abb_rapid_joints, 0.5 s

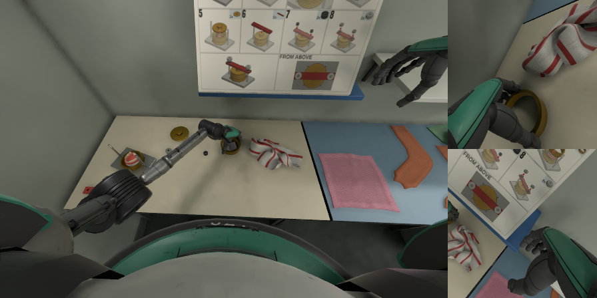R joints 12 61 19 119 69 -93 9, 419 -378 1193, 0 1 -100, 98 18 0, 65, tips 15 7 124, 21 86 126, 4 86 125, -13 87 122, -28 89 109. L joints 32 7 -44 61 36 -45 -15, 520 -16 799, 0 -1 -100, -71 70 0, 90, tips 16 5 125, 22 -99 125, 4 -100 126, -13 -96 122, -28 -95 107. Torso joints 385. Base. Head 2 55. Camera 79 3 1431, 55 2 -83, 4 -100 0
T_ROB_R: MoveAbsJ [12.1,61.1,19.2,118.9,69.2,-92.8,9.1], vmax, fine, tool0;
T_ROB_R: g_MoveTo 64.6;
T_ROB_R: Set_thumb [14.9,6.7,124.2];
T_ROB_R: Set_index [20.9,86.3,125.5];
T_ROB_R: Set_middle [3.8,86.3,125.4];
T_ROB_R: Set_ring [-12.8,86.9,121.7];
T_ROB_R: Set_little [-27.7,88.7,109.4];
T_ROB_L: MoveAbsJ [31.8,7.1,-44.3,61.4,35.6,-45.1,-15.3], vmax, fine, tool0;
T_ROB_L: g_MoveTo 89.7;
T_ROB_L: Set_thumb [16.0,5.2,124.9];
T_ROB_L: Set_index [21.8,-98.9,125.3];
T_ROB_L: Set_middle [3.8,-100.2,125.6];
T_ROB_L: Set_ring [-13.0,-95.6,121.7];
T_ROB_L: Set_little [-28.1,-95.4,106.8];
Set_torso [384.9];
Set_base [0.0,0.0,0.0];
Set_head [2.2,55.4];

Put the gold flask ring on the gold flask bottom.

T_ROB_R: MoveAbsJ [11.9,61.0,19.5,119.2,69.2,-92.9,9.2], vmax, fine, tool0;
T_ROB_R: Set_thumb [14.6,6.3,123.9];
T_ROB_R: Set_index [20.8,85.8,125.5];
T_ROB_R: Set_middle [3.8,86.0,125.1];
T_ROB_R: Set_ring [-13.0,87.4,121.7];
T_ROB_R: Set_little [-27.6,88.8,109.6];
T_ROB_L: MoveAbsJ [30.6,10.8,-43.4,69.9,35.3,-50.1,-12.9], vmax, fine, tool0;
T_ROB_L: g_MoveTo 74.7;
T_ROB_L: Set_thumb [15.1,-34.7,125.9];
T_ROB_L: Set_index [20.7,-73.6,126.5];
T_ROB_L: Set_middle [4.8,-83.7,125.6];
T_ROB_L: Set_ring [-12.5,-88.1,122.5];
T_ROB_L: Set_little [-28.1,-94.2,107.4];
Set_base [0.2,0.1,0.0];
